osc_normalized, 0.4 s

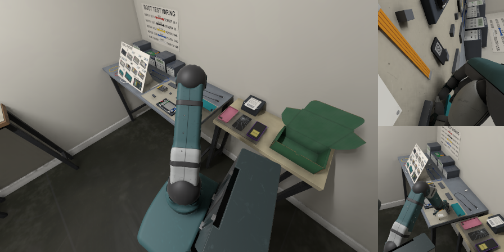R 319 -581 855, -23 -58 -78, 89 -45 6, 1, tips 17 34 106, 19 56 108, 6 43 69. Base. Head -59 50. Camera -21 107 1540, 33 -55 -77, -86 -51 0

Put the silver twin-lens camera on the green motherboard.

[-0.003, 0.001, 0.014, 0.000, 0.000, 0.000, 1.00, 0.000, 0.000, 0.000, 0.000, 0.000, 0.000, 0.000, 0.000, 0.000, 0.000, 0.000, 0.000, 0.000, 0.000]
